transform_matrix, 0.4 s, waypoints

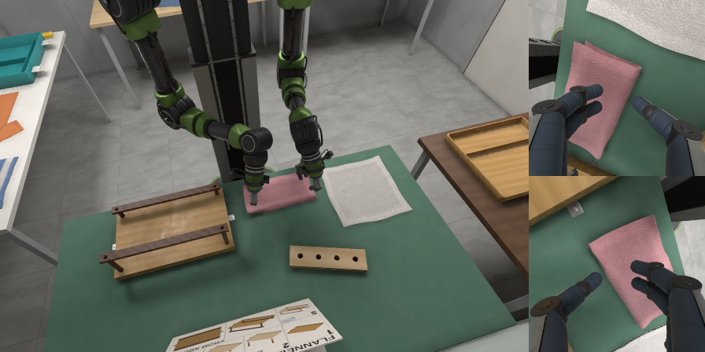R 390 -2 910, -18 2 -98, -92 36 17, 34, tips 0 -26 145, 12 25 147, -12 25 146. L 392 187 910, -17 1 -98, 95 25 -17, 35, tips 0 27 146, 12 -25 147, -12 -25 147. Base. Camera 954 -85 1773, -58 12 -80, 25 97 -4
right matrix: -0.361 -0.916 -0.176 0.390 -0.931 0.364 0.017 -0.002 0.049 0.170 -0.984 0.910; gripper: 0.034; thumb: 0.000 -0.026 0.145; index: 0.012 0.025 0.147; middle: -0.012 0.025 0.146
left matrix: -0.246 0.953 -0.174 0.392 0.968 0.251 0.009 0.187 0.052 -0.166 -0.985 0.910; gripper: 0.035; thumb: 0.000 0.027 0.146; index: 0.012 -0.025 0.147; middle: -0.012 -0.025 0.147
base: 0.000 0.000 0.000

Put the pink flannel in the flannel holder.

right matrix: -0.362 -0.917 -0.170 0.400 -0.931 0.365 0.011 0.000 0.052 0.162 -0.985 0.821; gripper: 0.035
left matrix: -0.244 0.954 -0.172 0.400 0.968 0.250 0.014 0.188 0.056 -0.163 -0.985 0.820
